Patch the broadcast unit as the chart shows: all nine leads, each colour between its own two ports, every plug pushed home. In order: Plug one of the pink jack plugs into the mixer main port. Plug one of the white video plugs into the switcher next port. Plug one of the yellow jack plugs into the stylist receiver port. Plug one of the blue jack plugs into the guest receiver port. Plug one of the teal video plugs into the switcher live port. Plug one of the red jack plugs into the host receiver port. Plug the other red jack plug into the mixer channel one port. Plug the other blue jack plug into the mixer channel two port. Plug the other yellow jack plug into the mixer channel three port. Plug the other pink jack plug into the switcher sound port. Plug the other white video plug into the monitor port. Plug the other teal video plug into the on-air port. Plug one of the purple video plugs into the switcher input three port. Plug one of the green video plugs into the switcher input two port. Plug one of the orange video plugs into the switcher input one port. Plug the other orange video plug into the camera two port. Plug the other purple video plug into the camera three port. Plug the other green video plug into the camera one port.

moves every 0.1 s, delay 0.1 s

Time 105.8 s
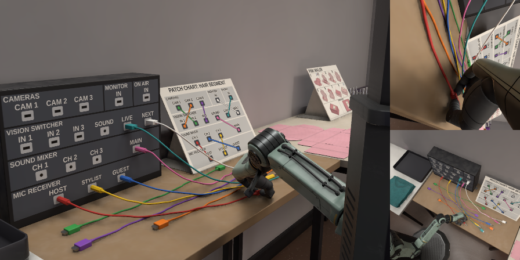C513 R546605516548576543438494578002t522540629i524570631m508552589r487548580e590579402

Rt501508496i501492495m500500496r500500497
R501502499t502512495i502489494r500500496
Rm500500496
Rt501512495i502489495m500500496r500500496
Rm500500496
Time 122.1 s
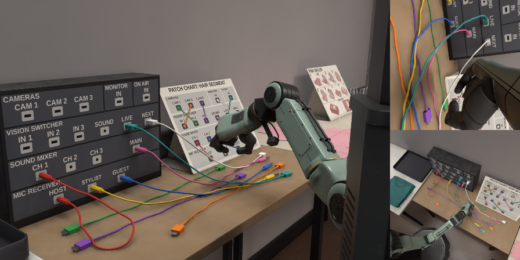C513 R532583541512577562403496524009t522536629i523576631m508552590r487549580e579576430

R535510535501514500500
R535511535501514500500
R534514535501513500500
R531515534501512500500
R523517526501509499500
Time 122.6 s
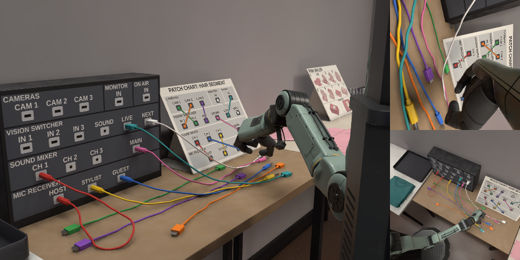C513 R552590561527577557412495547009t522536629i523576631m508552590r487549580e580574438

R515517518501506499500
R507511509501503500500
hold
hold
hold
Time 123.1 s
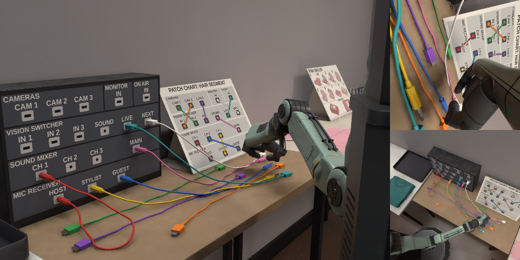C513 R556595565530577556415495552009t522536629i523576631m508552590r487549580e581574439

hold
R504507508
R508513514
R508515514500499500500
R505516510
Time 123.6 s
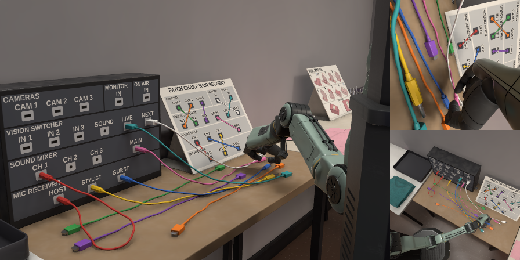C513 R558599570530577557415495552009t522536629i523576631m508552590r487549580e581573442

R503515505501499500500
R502512502t500501500i500498500
R501508501t500504500i501495500
R500504500i501495500
Ri501495500
